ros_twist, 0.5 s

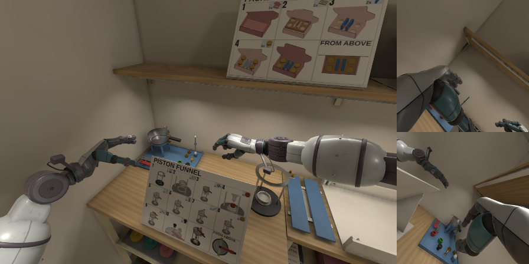R 721 -35 233, 35 56 -75, 18 75 64, 23, tips 21 28 153, 22 88 155, 9 54 93. L 589 314 318, 45 -86 -24, -89 -44 -10, 119, tips 21 14 152, 30 -130 154, 6 -130 154. Base. Camera 139 8 695, 85 9 -52, 10 -99 0

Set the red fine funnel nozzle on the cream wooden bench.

right_twist: {linear: {x: 0.051, y: 0.196, z: -0.119}, angular: {x: -0.42, y: -0.33, z: 0.38}}
right_gripper: {position: 0.023}
right_thumb: {thumb_x: 0.000, thumb_y: 0.000, thumb_z: 0.000}
right_index: {index_x: 0.000, index_y: 0.000, index_z: 0.000}
right_middle: {middle_x: 0.000, middle_y: 0.000, middle_z: 0.000}
left_twist: {linear: {x: 0.000, y: 0.000, z: 0.000}, angular: {x: 0.00, y: 0.00, z: 0.00}}
left_gripper: {position: 0.119}
left_thumb: {thumb_x: 0.000, thumb_y: 0.000, thumb_z: 0.000}
left_index: {index_x: 0.000, index_y: 0.000, index_z: 0.000}
left_middle: {middle_x: 0.000, middle_y: 0.000, middle_z: 0.000}
cmd_vel: {linear: {x: 0.000, y: 0.000}, angular: {z: 0.000}}
